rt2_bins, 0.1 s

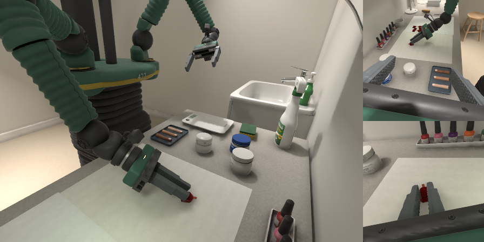R 590 -317 31, 82 27 -50, 32 -95 0, 16. L 433 113 280, 16 -86 -48, -97 -3 -26, 110. Camera 730 -629 379, -41 81 -41, 88 47 4

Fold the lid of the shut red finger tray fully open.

0 129 127 128 127 132 128 221 128 128 128 128 128 128 0
